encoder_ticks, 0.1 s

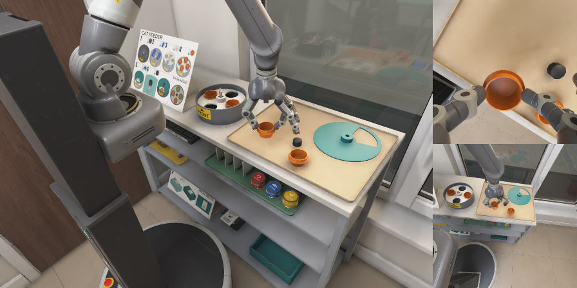R joints 11 31 -23 123 16 33 -4, 440 -235 102, 2 -2 -100, 53 -85 3, 48, tips 0 -38 176, 30 99 174, 0 33 178, -30 95 176. Torso joints 824. Base. Camera -212 -649 649, 54 56 -63, 66 -75 -9
2175,2402,1785,3452,2234,2421,2006,48,0,-38,176,30,99,174,0,33,178,-30,95,176,824,0,0,2048

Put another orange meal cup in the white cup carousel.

2040,2375,1716,3486,2253,2442,2156,32,0,-28,174,30,97,176,0,19,175,-30,95,176,824,0,0,2048
